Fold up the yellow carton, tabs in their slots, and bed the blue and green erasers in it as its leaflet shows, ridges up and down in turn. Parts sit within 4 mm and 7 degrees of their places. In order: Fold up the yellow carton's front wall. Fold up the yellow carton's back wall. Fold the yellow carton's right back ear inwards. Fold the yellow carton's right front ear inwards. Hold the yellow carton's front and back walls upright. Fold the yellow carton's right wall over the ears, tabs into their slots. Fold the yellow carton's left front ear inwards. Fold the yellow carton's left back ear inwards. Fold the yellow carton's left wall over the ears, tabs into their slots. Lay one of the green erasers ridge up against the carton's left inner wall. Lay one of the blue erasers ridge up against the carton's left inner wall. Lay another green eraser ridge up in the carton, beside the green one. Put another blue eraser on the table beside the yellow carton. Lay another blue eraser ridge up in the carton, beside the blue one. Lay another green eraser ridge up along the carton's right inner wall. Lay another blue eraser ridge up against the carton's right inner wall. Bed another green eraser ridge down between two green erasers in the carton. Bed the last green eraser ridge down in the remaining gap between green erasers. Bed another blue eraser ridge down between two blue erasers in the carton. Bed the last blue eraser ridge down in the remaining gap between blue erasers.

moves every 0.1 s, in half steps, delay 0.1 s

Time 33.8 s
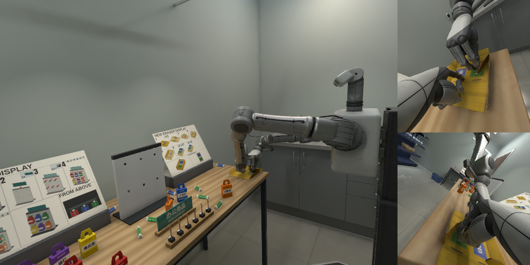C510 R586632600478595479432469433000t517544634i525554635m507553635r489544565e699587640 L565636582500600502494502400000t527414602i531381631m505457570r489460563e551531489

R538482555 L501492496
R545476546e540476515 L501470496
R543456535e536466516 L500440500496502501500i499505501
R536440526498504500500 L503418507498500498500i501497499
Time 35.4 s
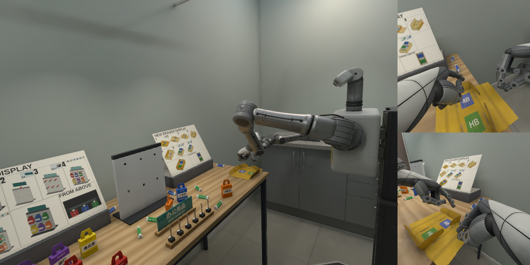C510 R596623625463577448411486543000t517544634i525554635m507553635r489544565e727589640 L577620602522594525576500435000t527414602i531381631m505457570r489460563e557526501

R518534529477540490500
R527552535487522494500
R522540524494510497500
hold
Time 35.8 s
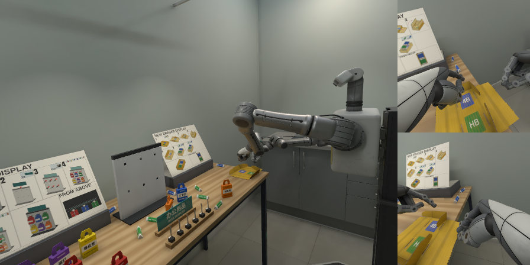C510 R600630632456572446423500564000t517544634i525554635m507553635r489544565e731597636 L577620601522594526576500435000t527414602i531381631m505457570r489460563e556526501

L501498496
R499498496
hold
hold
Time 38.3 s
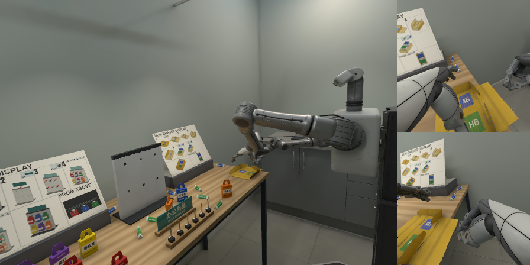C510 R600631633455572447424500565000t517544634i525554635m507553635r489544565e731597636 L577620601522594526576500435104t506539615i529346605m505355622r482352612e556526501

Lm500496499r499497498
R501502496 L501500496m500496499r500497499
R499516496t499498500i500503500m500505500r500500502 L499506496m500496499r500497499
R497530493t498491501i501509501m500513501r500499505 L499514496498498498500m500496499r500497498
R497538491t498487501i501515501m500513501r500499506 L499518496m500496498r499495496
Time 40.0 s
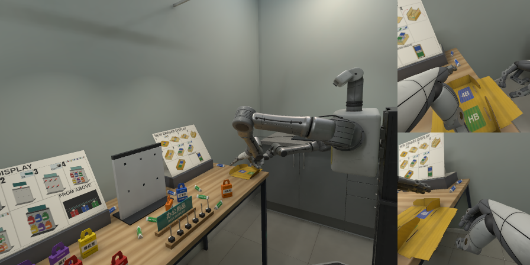C510 R599644631456572447423500564025t515530634i526572635m507572635r489543571e730604632 L577627600524594524577497436104t506539615i529345605m505333609r481343605e556531502

Lm500500499
Lm500502503
hold
hold
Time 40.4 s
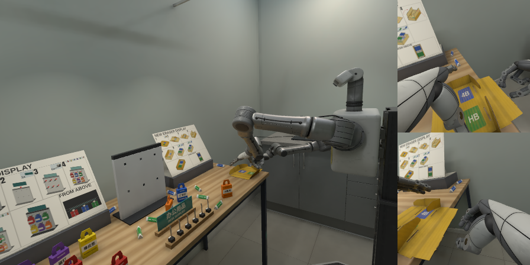C510 R599644631456572447423500564025t515530634i526572635m507572635r489543571e730604632 L577627600524594524577497436104t506539615i529345605m505333609r481343605e556531502

L501510496m500499499
L501520496498500498500m500498497
L500524498
L500522498m500498497
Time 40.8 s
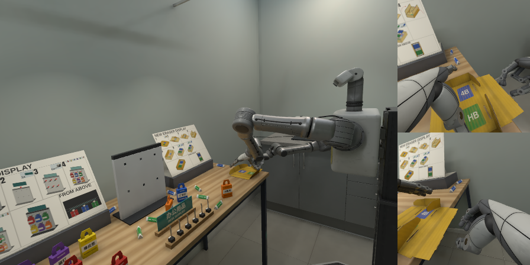C510 R599644631456572447423500564025t515530634i526572635m507572635r489543571e730604632 L577631600525594523577495436104t506539615i529345605m505334610r481343605e556534502

L501524496
L501522496500500500500m500496495e501516506
L500514498
L498510498500500500500m500498497r499500499
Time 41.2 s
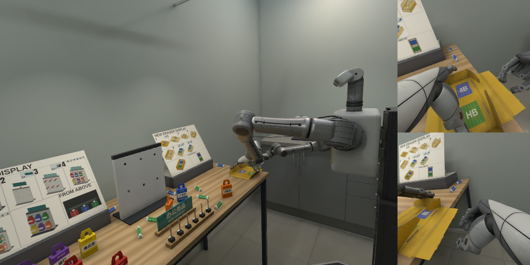C510 R599643630456572447423500564025t515530634i526572635m507572635r489543571e730604632 L577634600526594523577494436104t506540614i529345605m505331607r481342603e556536504

Lr499499499
Lm500502502r498500500
R498498498 Li498509509m500509509r501513512
L496506499t500497502i496528521m502542520r508540527
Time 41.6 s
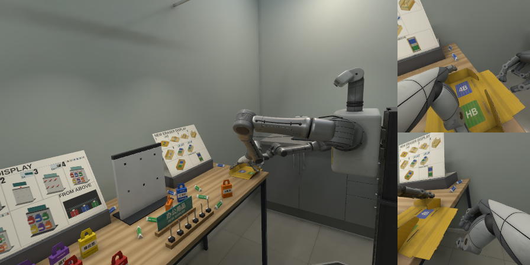C510 R599644631456572447423500564025t515530634i526572635m507572635r489543571e730604632 L577634600526594522577493436104t506540614i528347607m505334610r481342604e556536504

L496506501t501493505i497527520
L500512500t500498501i498516509m501535512r504524513
L500512500t500495504i499507503m500520509r501509503
L500512498t500494505
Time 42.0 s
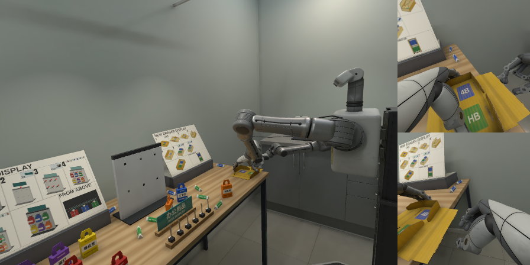C510 R599644631456572447423500564025t515530634i526572635m507572635r489543571e730604632 L575634601526594522577494436104t506540614i526372624m507373629r488372624e556535504

L502512498t499495504i499502501m500514505
L500512498t499495503
L500512500t499495503
R495498495 L500512500
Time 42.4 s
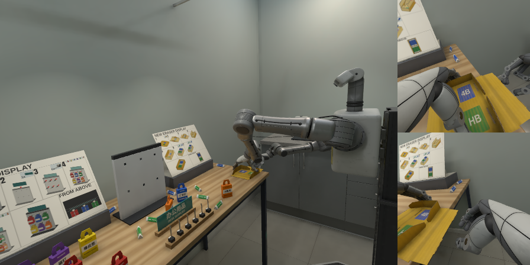C510 R599643631456572447423500564025t515530634i526572635m507572635r489543571e730604632 L575634601526594522577494436104t506540614i525374625m507376632r488375625e556535504

R488498488 L502510498504500503500
R485500481
R485500479 L503510496506502503500
R485498479 L505508495
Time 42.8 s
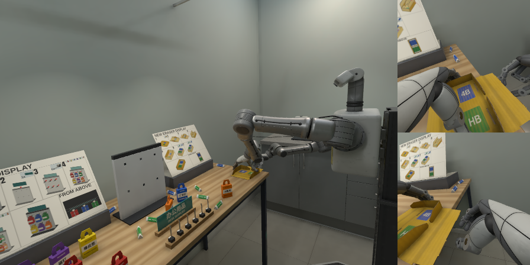C510 R597644628456572447423500564025t515530634i526572635m507572635r489543571e727606631 L575633601526594522577494436104t506540614i525374625m507376632r488375625e556536504

R485498481 L505508495505500505500
R490498486
Lt500494504
R499496496
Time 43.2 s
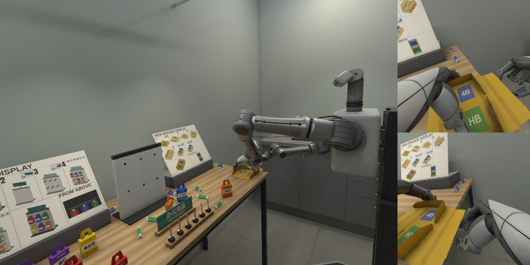C510 R595644626456572447423500564025t515530634i525572635m507572635r489543571e726608630 L575633601525594523577495436104t506540614i525374625m507376632r488375625e556536504

hold
hold
R505488493500502500500
R508476489
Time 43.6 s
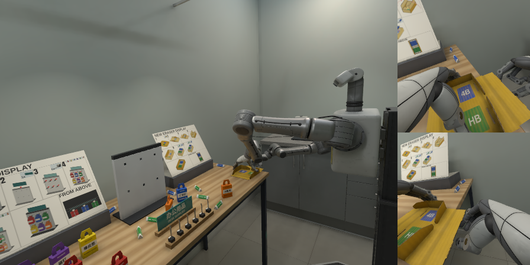C510 R595643625455572447424500565026t515530634i525572635m507572635r489543571e726608630 L575633601525594523577495436104t506540614i525374625m507376632r488375625e556536504

R506458491505502497500
R499444492507500495500i501499500 Lt499494505
R492440489509500491500
R486446484512500488500
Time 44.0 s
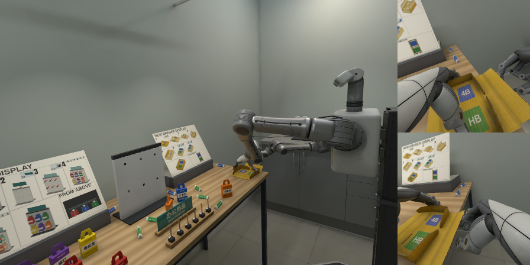C510 R595633624457575450424500565025t515530634i526571635m507572635r489543571e725605632 L575633601525594523577495436104t506540615i525374625m507375632r488374624e556536504

R481452479514500488500
R480458474513496492500
R481472477518480503500i500501500
R485482481524460514500
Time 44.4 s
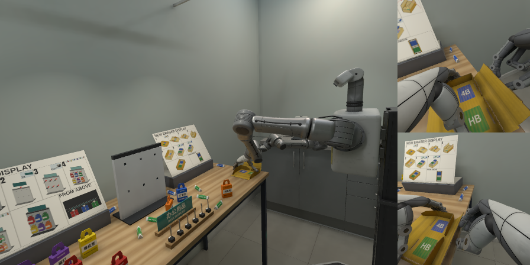C510 R592626620463582457421496561026t515530634i526571635m507572635r489543571e718601635 L575633601525594523577495436104t506539615i525374625m507376632r488375624e556536504

R488488486527450521500
R488488484525448522500
R488492484525448522500e493438529
R486494484525448522500e482424534
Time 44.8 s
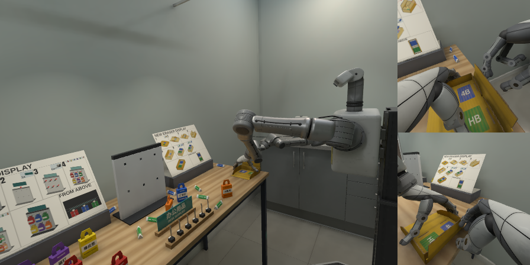C510 R589624617466585459407475527026t515530634i526572635m507572635r489543571e718592640 L575633601525594523577495436104t506539615i525374625m507376632r488375624e556536504

R487496482525448522500
R486498484523450522500e460404534
R487500490521452520500e458438520
R489500490519454517500i500501501e464496500
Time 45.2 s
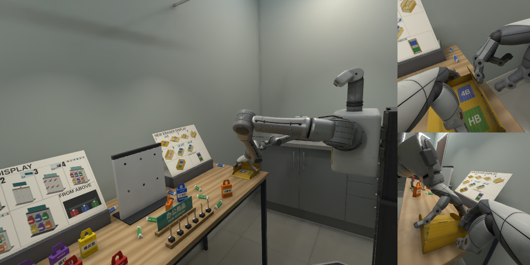C510 R587624614466586462409459488025t515530634i526570635m507572635r489543571e712576646 L575633601525594522577494436104t506539615i525374625m507376632r488375624e556536504

R490500484519452517500i500502501e464540486 Lt499495503
R491502480521448520500i500503501e457556479 Lt499495503
R489504482519452519500e453552478 Lt499494504
R489508482514460516500i501504501e453542480
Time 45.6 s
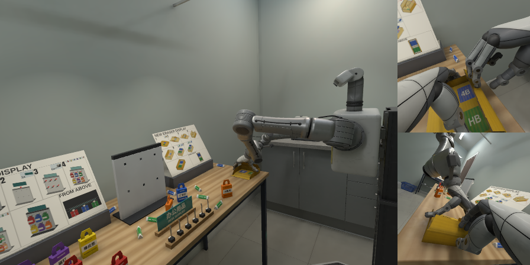C510 R585624612467587463426451454025t515530634i525569635m507572635r489543571e705584642 L575633601525594523577495436104t506540614i525374625m507376632r488375625e556536504

R489512482512464512500i501505501
R490514484512466512500
R490520486511476506500
R492530487511490498500
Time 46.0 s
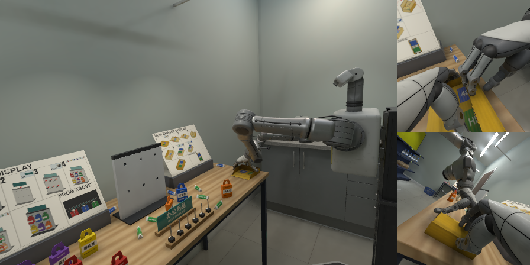C510 R583627609467587462443450435026t515530634i526574636m507571635r489543571e697589639 L575633601525594523577495436104t506540614i525374625m507376632r488375625e556536504

R494530489514498488500i500499500m500501501
R497522491522500479500i500498499
R497514495533500471500 Lt499493505m500510502
R497508495540500466500e447426514
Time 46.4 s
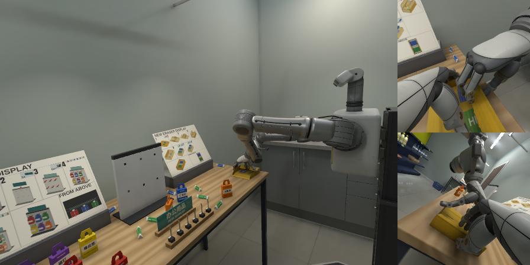C510 R582632608479595475438468428027t515529634i526572635m507573635r489543571e692584640 L575633601525594523577495436104t506540614i525374625m507376632r488375625e556536504

R498504498533500473500i500499500e456444507
R500500498516502486500 Lt499493505
Lt499493505
R502500500m500499500
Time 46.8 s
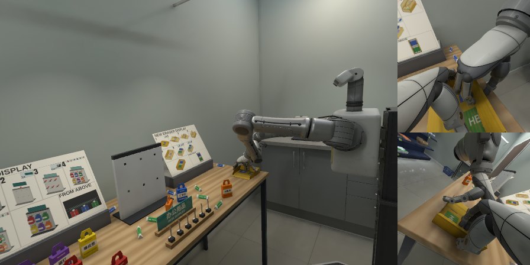C510 R582633609491599490435486425026t515530634i526572635m507572635r489543571e687576641 L575633601525594523577495436104t506540614i525374625m507376632r488375625e556536504

hold
Ri499499500 Lt500496503m500506501r500501500
Lt500499500m500501500r500501500
Lt500499500i500499500m500499500r500499500
Rm500498500 Lt500500501i500499499r500499500
Ri500498500 Lt500500501i500498498m500500499r500499499
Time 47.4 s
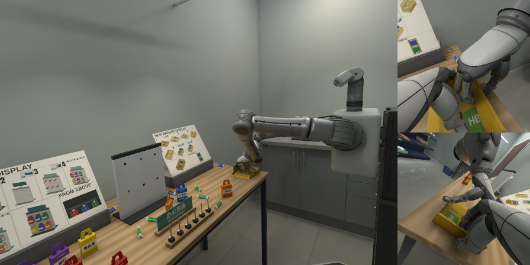C510 R582633609491599490435486425026t515530634i525572636m507572636r489543571e687576641 L576633601525594523577495436104t506540614i525373625m507373631r488373624e556536504

Lt500499500i500498498m500500499r500499499
Lt500500499i500495496m500497496r500496496
Li500488490m500494493r500490491
Li500488490m500492490r501493493
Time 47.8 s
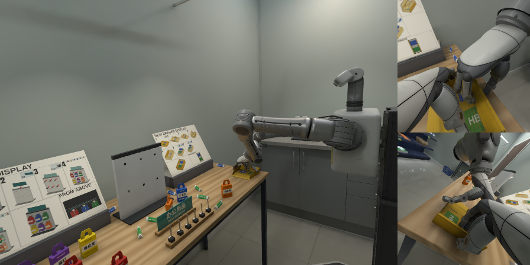C510 R582633609491599490435486425026t515530634i525572636m507572636r489543571e687576641 L576634601525594523577495436104t506540614i525366619m507370627r488368619e556536504

Rm500499499 Lm500492491r501491491
Lm500491491r500492493
Li500499499m500492492r500494494
Lr500497497
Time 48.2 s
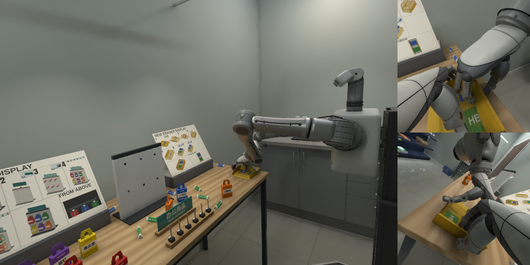C510 R582633609491599490435486425026t515530634i525572636m507572635r489543571e687576641 L576633601525594523577495436104t506540614i525358612m507359615r489358609e556536504

hold
hold
Ri500499499
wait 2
Rm499498500 L500502498t500499501
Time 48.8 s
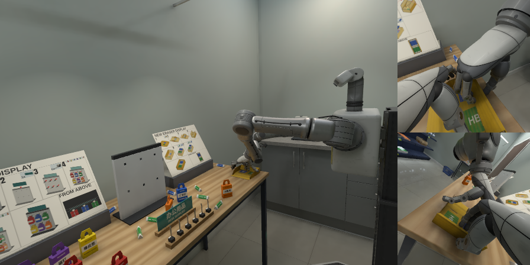C510 R582633609491599490435486425026t515530634i526572635m507572635r489543571e687576641 L576634601525594523577495436104t506540614i525358612m507357612r489357608e556536504

Ri500499500 L502490498505502505500
L503478496507504507500
L503466494
L496456485506502503500e495472481
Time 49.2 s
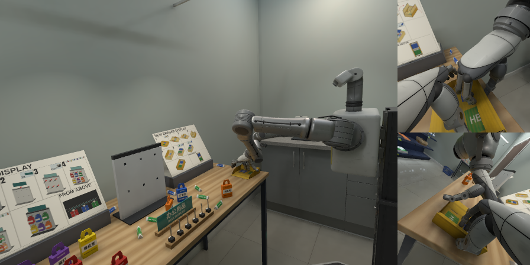C510 R582633609491599489435486425025t515530634i526571635m506571635r489543571e688576641 L576630601523594524576499435104t506539615i525358612m507357612r489357608e555534502

Rm501500499 L486442473t500500499
R501500496505500497500 L471438451
R499498494512500488500 L462452423505500497500e472470408
R497498493521498481500 L455470400507500493500e466496383
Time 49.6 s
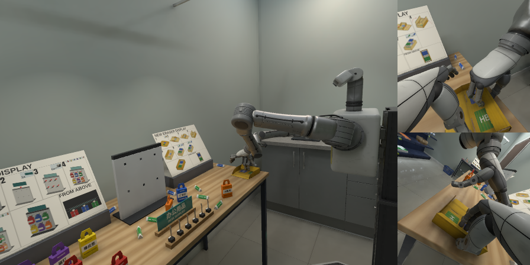C510 R582633609494600493435491425026t515529634i526571635m507571634r489543571e686574641 L571619592523594527576500435104t506538616i525358612m507357612r489357608e552526489

R497498493526498478500i500500501m500500501 L456486394509500491500t500502499e468512373
R497498493526500478500 L466492411508500491500e479512393
R499498496524500479500m500501501 L484498451
R500498498521500483500t500501500 L497500483
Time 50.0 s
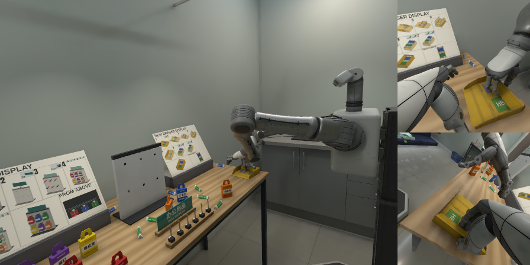C510 R582633609509599510435514425027t515529634i526572636m507571635r489543571e677568640 L564617574527591532576500435104t506539615i525358612m507357612r489357608e548527468

R502498500512500490500
R502498500
Ri500499499
Rt500503500
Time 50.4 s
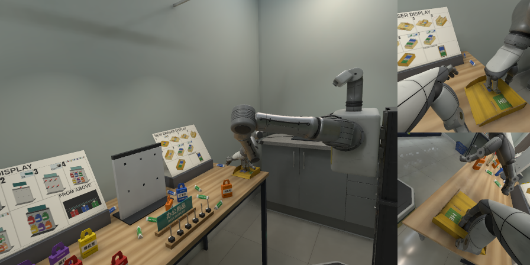C510 R582633609514598515436521426028t515528634i526572636m507572636r489543571e674566639 L564617575527591532576500435104t506539615i525358612m507357612r489357608e548527468

hold
L502498500t500498502i500503505m500502502r500502501
Rt501504499 Lt501490508i501511512m500508508r498525511
Lt502480514i501522519m500515515r498571506
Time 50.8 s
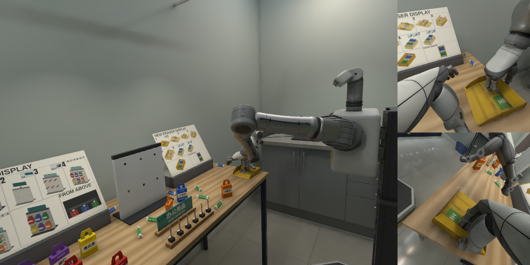C510 R582633609514598515436521426028t515528635i526572635m507572636r489543571e674566639 L564617575528591532576500435104t506536618i525361618m507360615r488364612e548527468

Lt503476514i501523516m500524518r500590474
Rt501504499m499499499 Lt502482509i500521511m500518513r502566456
Ri500498499 Lt501490505i500510505m500515508
hold
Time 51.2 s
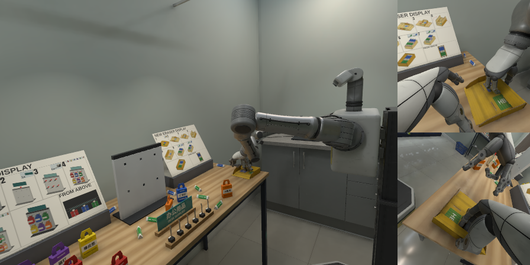C510 R582633609514598515436521426027t515529634i526572635m506572635r489543571e674566639 L564617575528591532576500435104t509511633i526387635m507383634r489455579e548527468

Rt501504499 Lr501501493
Rt501507499m500498500 L504498499t501496501i500501500m500503500r500501495
R502500498t501516496i499493499m500494498r500500498 L513500496t501493501i500504500m500505500
Rt503526492i498488497m500489496r500500497 L521500495t501493501i500503500m500505500
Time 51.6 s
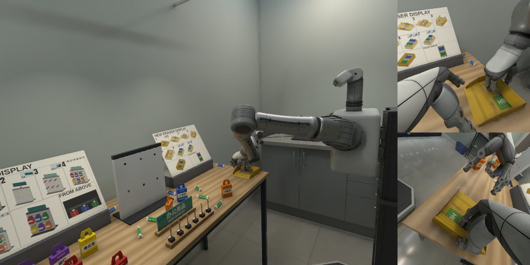C510 R582633609514598515436521426025t515531634i526572635m506572635r489543571e674566639 L565617574527591532576500435099t509506634i525393637m507389635r489457572e548527468

Rt502527490i498486496m500487494r500500497 L525502494t501495500i500499499m500505500r500500499
Rt501519493i498487496m500487495r500500497 L528502492t501496500i500496498m500505500
Rt500517494r500500497 L528502492t501496500m500505500
Rt500517494r500500497 L525502494t501495500i500491497m500505500
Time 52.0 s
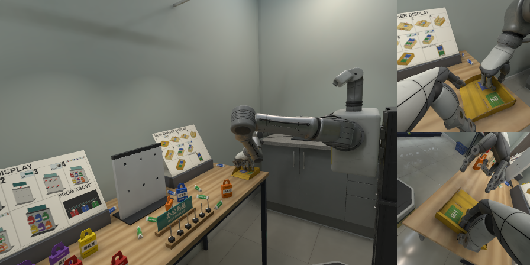C510 R582633609514598515436520426009t517541632i525566634m507566634r489544567e674566639 L570617573527591532576500435087t510500634i525397637m507396635r489457571e547529468

Rt500517493i498488496m499489495r500501497 L527502494t501495500m500505500
Rt499515494i499488496m499490495r500501497 L527500494t501496500i501492498m500505500e500504510
Rt498514495i499490497m499492497r500501497 L527500494t501495500m500505500e500502510
Rt498514495m500492497r500501497 L527502494t501495500m500505500e499504508
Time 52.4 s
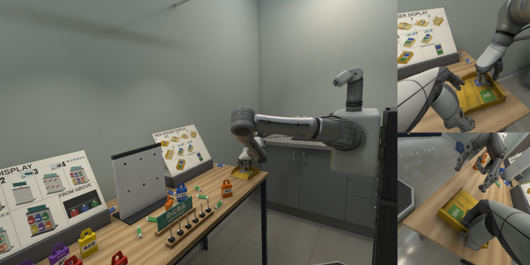C510 R582633609514598515436521426002t518544631i525563633m506562632r489545563e674566639 L575618572527591532576500435082t511494634i526390636m507403635r489457571e547530470

R504500501497500504500t498516494i498490497m500492497 L528502492t501496500m500505500e500506510
R504502501493500507500t498517493i498489496m500491496r500501499 L528502492t501496500m500505500e499506508
R504502503490500511500t498517493r500501499 L527502494t501496500m500505500e500506512
R504502503490500511500t498517493m500490496 L527502494t501496500m500505500
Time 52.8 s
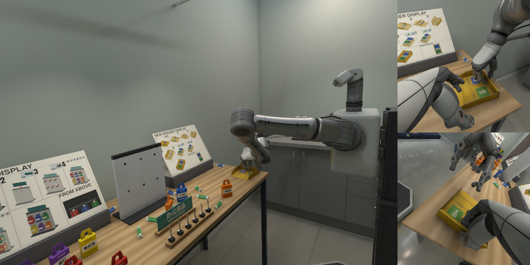C510 R582634609510599511436515425002t518544632i525563634m507562633r489546561e677568640 L581619571527591532576500435074t512489634i526389635m507409635r489457571e547531471

R504502503490500511500t497517493 L527500494t501496500m500505500
R504504501488500510500t497517493i499488496m499490496 L525500494m500505500
R504502501488500510500t497517493 L528502492t500497500m500505500
R504504501491500509500t497518493 L525502494t500497500m500505500
